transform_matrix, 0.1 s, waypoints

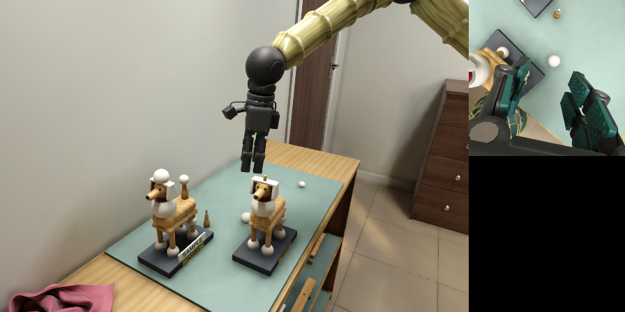R 805 -213 213, 9 0 -100, 3 -100 0, 52. Camera 817 497 549, 4 -91 -42, -100 -5 2
matrix: 0.996 0.029 0.088 0.805 0.029 -1.000 0.003 -0.213 0.088 -0.001 -0.996 0.213; gripper: 0.052

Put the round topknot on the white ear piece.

matrix: 0.979 -0.206 0.004 0.813 -0.206 -0.979 -0.004 -0.239 0.004 0.003 -1.000 0.158
